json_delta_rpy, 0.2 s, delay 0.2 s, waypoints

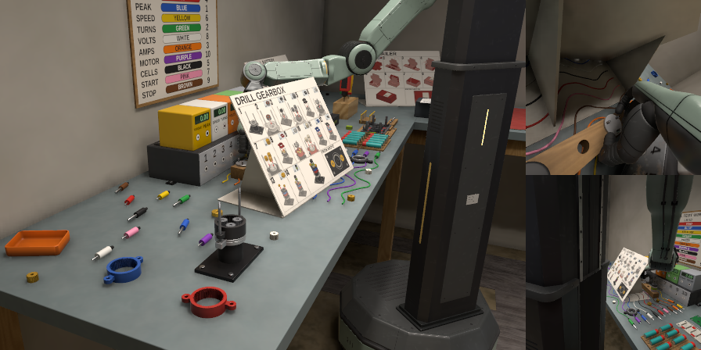R 26 655 33, 0 0 -100, -92 39 0, 28, tips 22 23 128, 22 89 130, 8 52 89, -13 48 80. Base. Camera -1173 1099 443, 88 -34 -34, -36 -93 1

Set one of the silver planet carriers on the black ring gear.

{"arm": {"position": {"x": 0.1, "y": 0.2, "z": 0.0}, "rotation": {"roll": -0.1, "pitch": 0.1, "yaw": -0.6}, "grip": 0.14, "thumb": {"thumb_x": 0.0, "thumb_y": 9.6, "thumb_z": 0.0}, "index": {"index_x": 1.1, "index_y": -9.8, "index_z": 0.0}, "middle": {"middle_x": 0.0, "middle_y": 0.4, "middle_z": -1.2}, "ring": {"ring_x": 0.0, "ring_y": -0.1, "ring_z": -0.4}}}
